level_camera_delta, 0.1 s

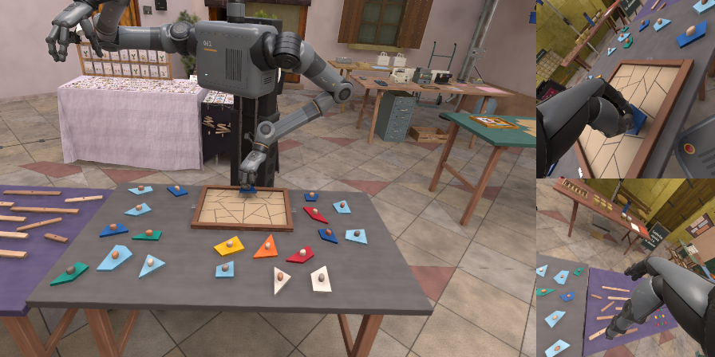R -531 146 925, 0 100 0, -49 0 -87, 96, tips 17 -13 122, 29 106 123, 6 107 125, -13 40 67. L -45 612 1036, 0 100 0, 49 0 87, 8, tips 16 -35 124, 25 -59 125, 6 -59 124, -13 -42 56. Base. Camera 674, 3 49 87, 100 -6 0

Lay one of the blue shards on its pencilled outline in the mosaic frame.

R500500500t500500500r500500501 L499502502500500501492t502483494i499510497m500506498r500500500 B500500500
